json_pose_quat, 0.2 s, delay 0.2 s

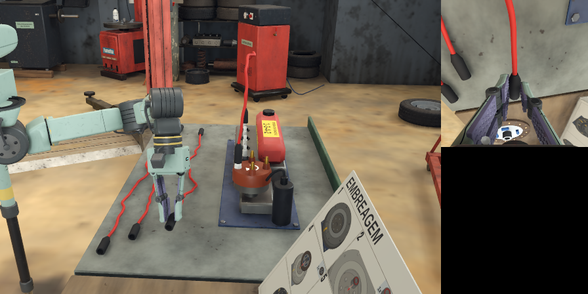R 718 -227 75, 7 -30 -95, 99 -12 11, 17. Base. Camera 869 -1044 573, -5 92 -38, 100 6 1
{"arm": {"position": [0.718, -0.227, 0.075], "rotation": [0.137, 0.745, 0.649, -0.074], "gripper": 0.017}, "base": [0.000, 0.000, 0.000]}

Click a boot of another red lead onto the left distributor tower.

{"arm": {"position": [0.718, -0.224, 0.086], "rotation": [0.140, 0.764, 0.627, -0.054], "gripper": 0.000}}
